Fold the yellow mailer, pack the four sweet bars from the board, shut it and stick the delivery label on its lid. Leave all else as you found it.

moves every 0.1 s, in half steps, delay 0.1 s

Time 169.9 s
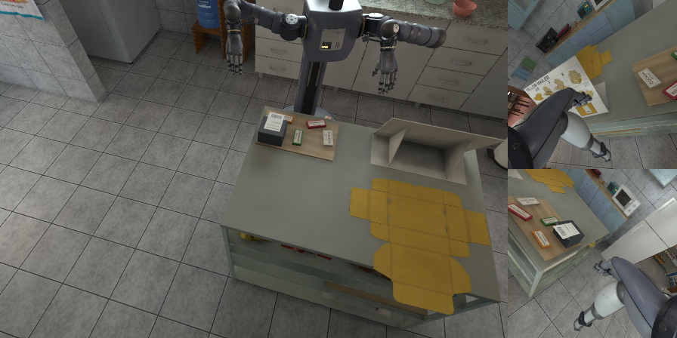C556 R487729560500600500506500400096t515488623i521606624m504606625r487607622l472604602e479709658 L646725522500600500494500600096t515512623i521394624m504394625r487393622l472396602e718702572

hold
R500494500 L500494500
R500482500e500482500 L500482500e500482500
R500466500e500464500 L500466500e500464500
R501454502e500456500 L500452500e500454500
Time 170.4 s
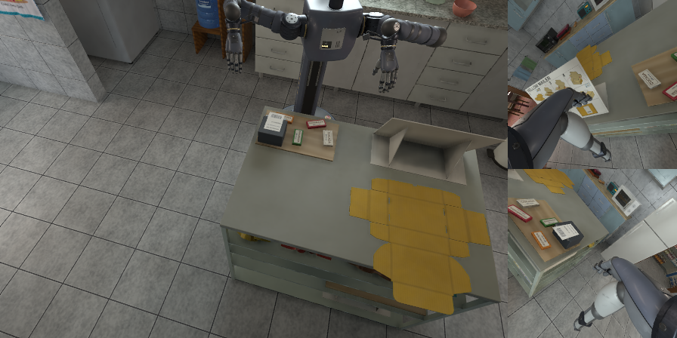C556 R487725560500600500506500400096t515488623i521606624m504606625r487607622l472604602e479705658 L646721522500600500494500600096t515512623i521394624m504394625r487393622l472396602e718697572

R501446502e499456496 L501448502e498454501
R500454500e499460496 L501454502e498460501
R502464499e499464498 L500464500e500464500
R502464499e500464500 L499464498e500464500
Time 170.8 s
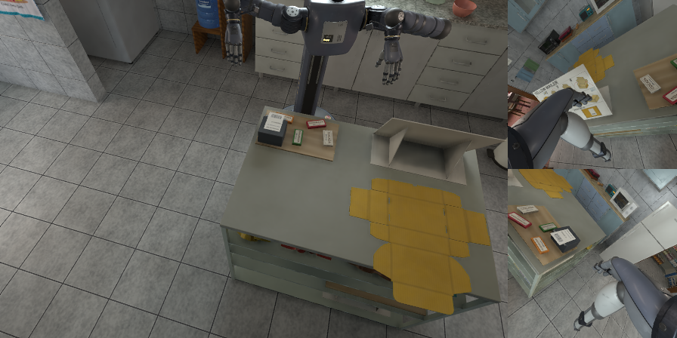C556 R487714560500600500506500400096t515488623i521606624m504606625r487607622l472604602e478696657 L646710522500600500494500600096t515512623i521394624m504394625r487393622l472396602e717688572

R500466500e500464500 L500466500e500466500
R500478500e502466506 L501478502e502472499
Le504484501
hold
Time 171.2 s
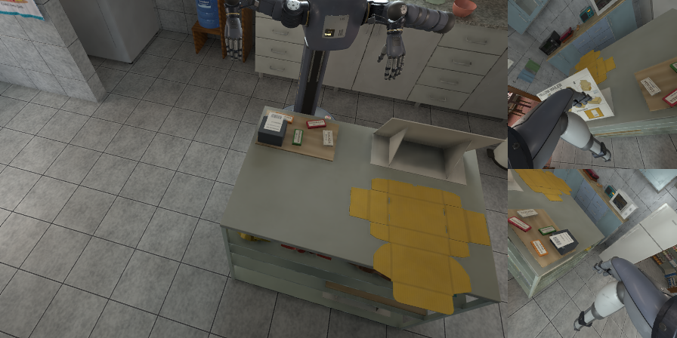C556 R487710560500600500506500400096t515488623i521606624m504606625r487607622l472604602e479689658 L646706522500600500494500600096t515512623i521394624m504394625r487393622l472396602e718682572

hold
hold
hold
hold
R503502495501498502500
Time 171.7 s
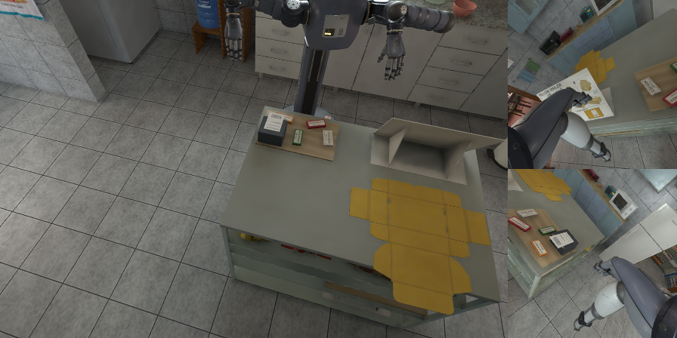C556 R487710560500600500506500400096t515488623i521606624m504606625r487607622l472604602e479689658 L646706522500600500494500600096t515512623i521394624m504394625r487393622l472396602e718682572

R509504485503496503500
R516508475503494503500
R523514463503490505500
R531520454504488507500e480512441
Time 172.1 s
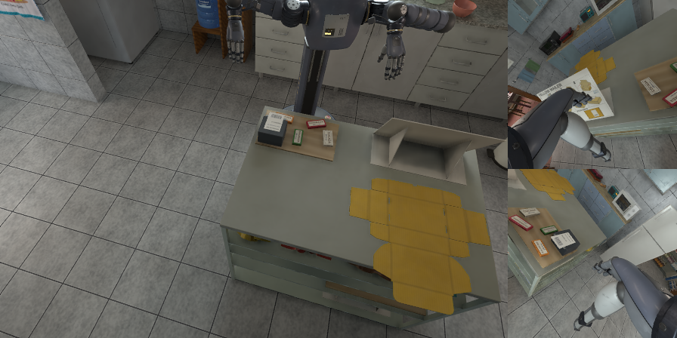C556 R489711556498600502510502400096t515488623i521606624m504606625r487607622l472604602e477689654 L646706522500600500494500600096t515512623i521394624m504394625r487393622l472396602e718682572

R538524447504486509500
R546528440504484509500
R555532436504482509500
R566536435504482507500
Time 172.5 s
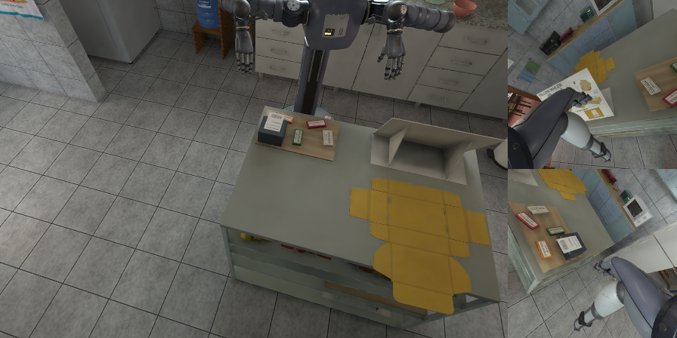C556 R500718542490599505523507403096t515488623i521606624m504606625r487607622l472604602e472694633 L646706522500600500494500600096t515512623i521394624m504394625r487393622l472396602e718682572

R574540435502482506500
R581542437499482504500
R586544442499482502500e516554403
R591544447498484499500e523562405
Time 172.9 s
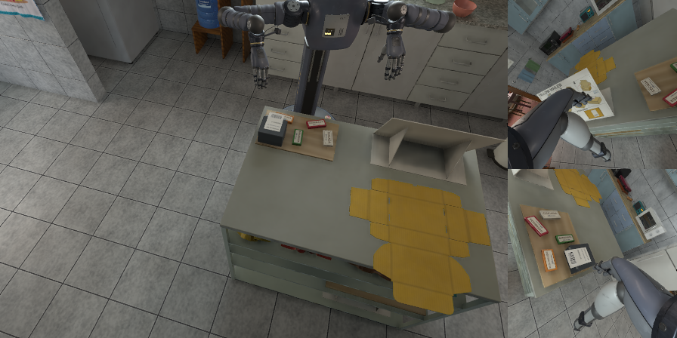C556 R515726530486599505534509406096t515488623i521606624m504606625r487607622l472604602e472700617 L646706522500600500494500600096t515512623i521394624m504394625r487393622l472396602e718682572

R593542453499486496500e530566409
R591540460498488494500e535566420
R586538467496490493500e540568432
R582534474496494491500e543566443
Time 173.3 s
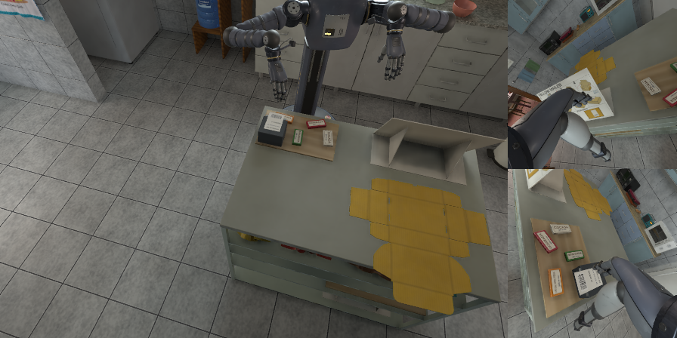C556 R537736519490599502544506411096t515488623i521606624m504606625r487607622l472604602e481719593 L646706522500600500494500600096t515512623i521394624m504394625r487393622l472396602e718682572

R576530482497496490500e544562453
R567524487497496490500e542554462
R557520489497496490500e536546472
R546516492500498492500e530538480
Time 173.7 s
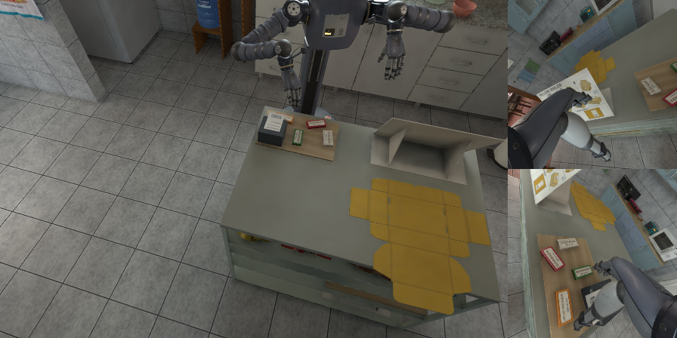C556 R553742515497600500547501412096t515488623i521606624m504606625r487607622l472604602e490731584 L646706522500600500494500600096t515512623i521394624m504394625r487393622l472396602e718682572

R532510496500500494500e525528485
R520506499e516518492
hold
hold
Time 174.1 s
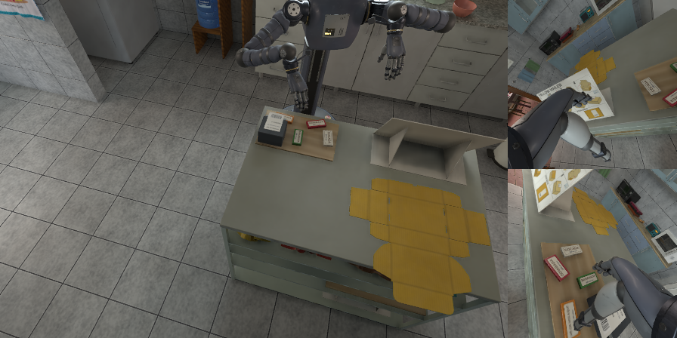C556 R558744515500600500547500412096t515488623i521606624m504606625r487607622l472604602e494735582 L646706522500600500494500600096t515512623i521394624m504394625r487393622l472396602e718682572

L500500500
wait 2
B500500496
B500500490
B500500483
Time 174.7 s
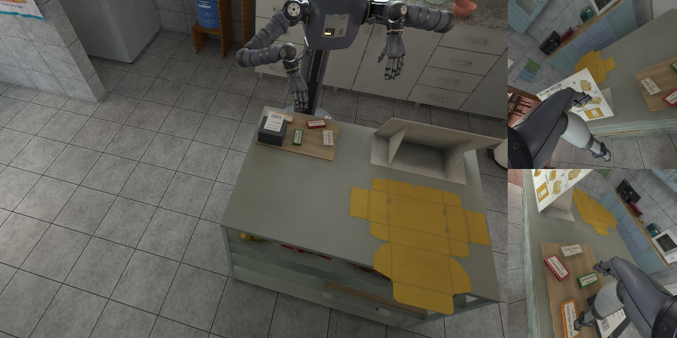C556 R557744515500600500547500412096t515488623i521606624m504606625r487607622l472604602e493735583 L645706521500600500495500600096t515512623i521394624m504394625r487393622l472396602e717682570

B500500477
B500500471
R498500501 L498500501 B500500464
B500500459
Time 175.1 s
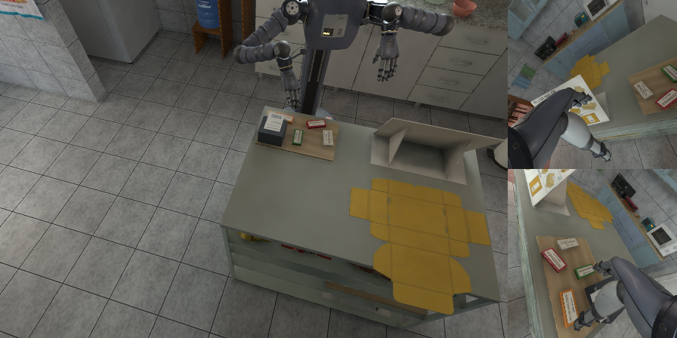C556 R548744519500600500541500409096t515488623i521606624m504606625r487607622l472604602e490735590 L637706519500600500501500600096t515512623i521394624m504394625r487393622l472396602e712682564

B500500453
R498500501 B500500448
L498498501 B500500443
B500500439
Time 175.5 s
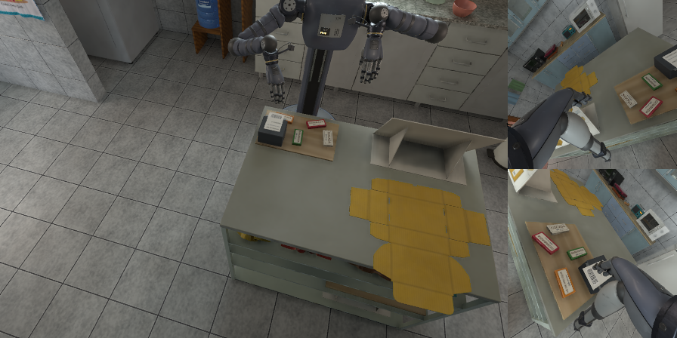C556 R531744529500600500528500404096t515488623i521606624m504606625r487607622l472604602e483735608 L619706517500600500515500599096t515512623i521394624m504394625r487393622l472396602e699682551

L498500501 B500500435
L498500501 B500500431
B500500427
R500498503 B500500424
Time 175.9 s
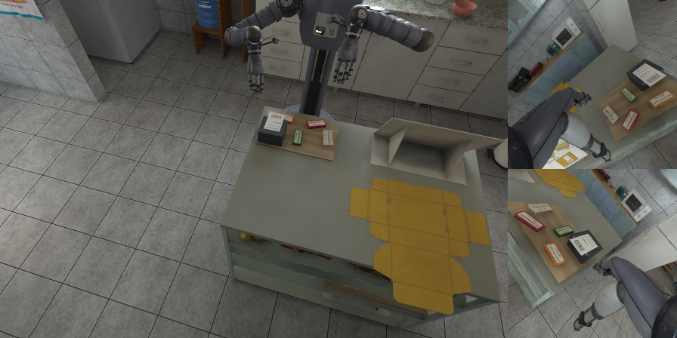C556 R506744550500600500505500400096t515488623i521606624m504606625r487607622l472604602e477735642 L589706518500600500537500593096t515512623i521394624m504394625r487393622l472396602e671682531

B500500421
B500500419
R500500500 B500500418
B500500417
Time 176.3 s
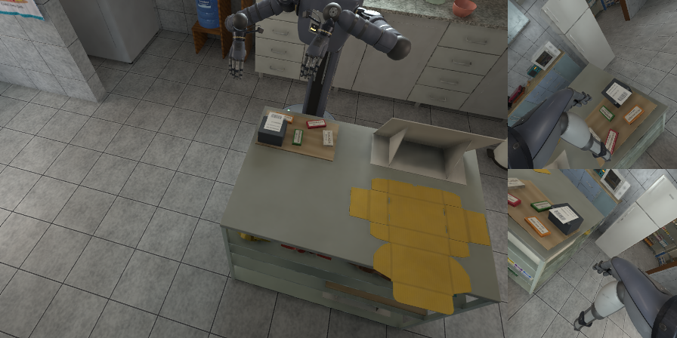C556 R487744574500600500484500401096t515488623i521606624m504606625r487607622l472604602e478735666 L561706526500600500556500583096t515512623i521394624m504394625r487393622l472396602e649682522

B500500416
B500500416
B500500417
B500500418
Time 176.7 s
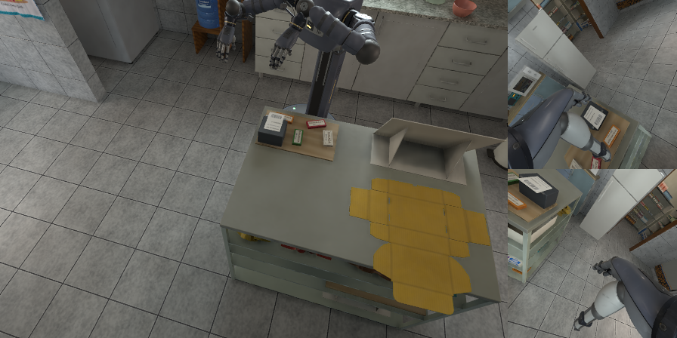C556 R471744612500600500457500410096t515488623i521606624m504606625r487607622l472604602e490735707 L528706544500600500577500563096t515512623i521394624m504394625r487393622l472396602e607682516

B500500419
B500500421
B500500423
B500500426
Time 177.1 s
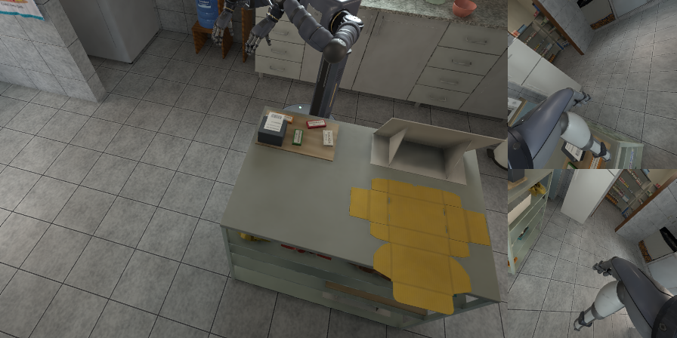C556 R466744647500600500436500423096t515488623i521606624m504606625r487607622l472604602e508735734 L506706567500600500591500543096t515512623i521394624m504394625r487393622l472396602e575682520

B500500430
B500500434
B500500438
B500500442
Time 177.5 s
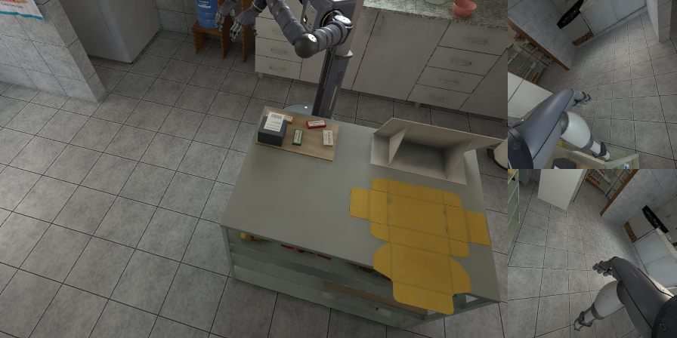C556 R469744677500600500421500439096t515488623i521606624m504606625r487607622l472604602e528735753 L491706591500600500597500522096t515512623i521394624m504394625r487393622l472396602e550682530

B500500448
B500500453
B500500458
R501500498 B500500464
